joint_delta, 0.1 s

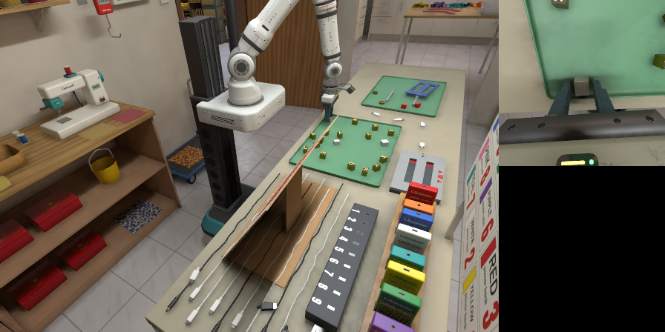R joints -31 36 133 1 11 28, 381 196 27, 0 1 -100, 4 -100 -1, 34. Torso joints 573. Base. Camera 737 -964 642, -47 65 -59, 84 53 -9

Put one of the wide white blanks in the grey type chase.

R500499500500501500482 B500500500
